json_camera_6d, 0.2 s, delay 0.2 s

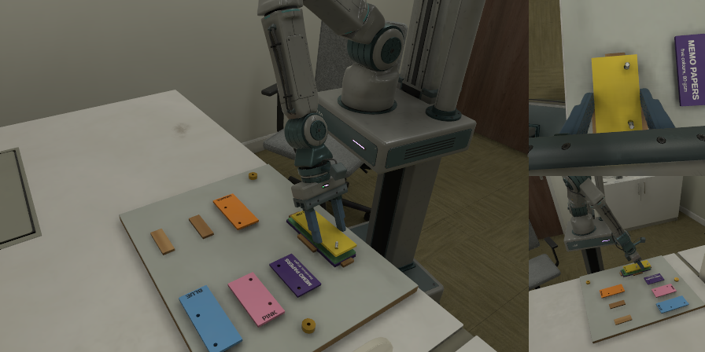R 140 120 877, 24 95 20, -84 31 -45, 57. Base. Camera 645, 0 -83 -55
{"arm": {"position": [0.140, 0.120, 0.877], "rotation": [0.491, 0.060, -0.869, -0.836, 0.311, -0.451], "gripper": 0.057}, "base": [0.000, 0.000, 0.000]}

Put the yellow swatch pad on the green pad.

{"arm": {"position": [0.140, 0.128, 0.883], "rotation": [0.491, 0.060, -0.869, -0.837, 0.311, -0.451], "gripper": 0.049}, "base": [0.000, 0.000, -0.001]}
